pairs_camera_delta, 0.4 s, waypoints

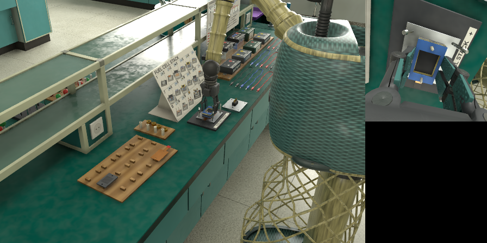R 144 -72 2055, 1 84 53, 87 26 -42, 50. Base. Camera 1934, 0 -85 -53

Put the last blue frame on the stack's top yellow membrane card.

position x=+1 y=+3 z=+1 rotation rx=+0.0 ry=-0.1 rz=+0.1 grip=+10 | base forward=+0 left=+0 turn_left=+0.0
